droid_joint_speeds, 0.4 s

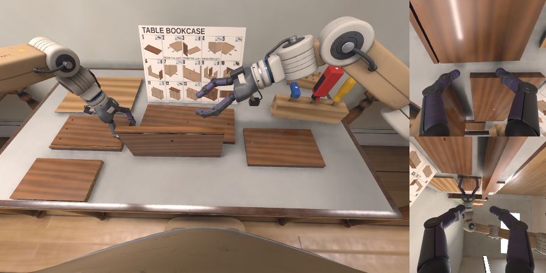R joints 74 27 -59 96 -60 11 -24, 418 15 234, 0 85 -52, -100 0 0, 46, tips 0 -32 146, 0 31 146. L joints 90 36 -104 65 -68 18 -59, 475 300 32, -1 -26 -97, 100 -2 0, 69, tips 0 43 146, 0 -42 146. Torso joints 462. Base. Head 1 55. Camera 97 2 540, 56 0 -83, 1 -100 0

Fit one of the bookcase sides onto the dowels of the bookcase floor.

[0.00, 0.00, 0.00, 0.00, 0.00, 0.00, 0.00, 0.63, 0.000, 0.000, 0.000, 0.000, 0.000, 0.000, -0.05, 0.02, -0.07, -0.16, 0.06, 0.07, -0.16, 0.45, 0.000, 0.000, 0.000, 0.000, 0.000, 0.000, 0.000, 0.000, 0.000, 0.000, 0.00, 0.00]
